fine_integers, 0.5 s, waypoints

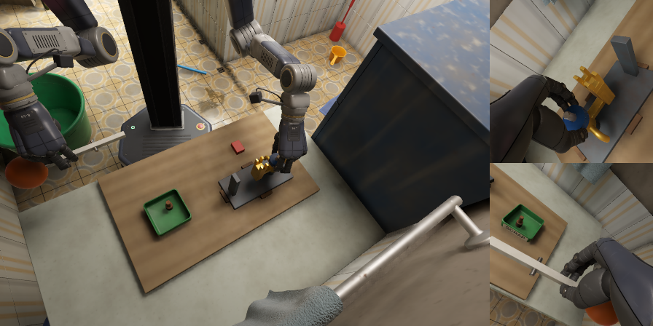R 484 -137 203, 0 0 -100, 91 42 0, 7, tips 16 33 124, 25 54 126, 6 55 125, -10 43 56, -22 42 51. L 471 375 119, 0 -1 -100, -100 0 0, 35, tips 19 -20 124, 24 -70 125, 5 -69 125, -10 -41 56, -22 -42 51. Base. Camera 805 140 783, -44 18 -88, 12 98 15
48432,-13685,20282,16861,26498,-44,695,1576,3270,12447,2469,5400,12603,612,5531,12507,-1035,4306,5599,-2209,4165,5124,47071,37508,11897,22148,-22235,68,3458,1900,-1997,12447,2353,-6998,12534,516,-6911,12517,-952,-4145,5643,-2183,-4159,5132,0,0,0

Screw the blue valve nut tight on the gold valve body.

48438,-13703,20292,16862,26498,-38,0,1921,5078,11842,2184,4391,12201,561,4820,12173,-1070,4261,5555,-2140,4080,5191,47027,37486,11834,26437,-16948,3,4707,1668,-1458,12450,2335,-7627,12536,496,-7537,12514,-1003,-4088,6005,-2101,-3908,5468,-4,17,2
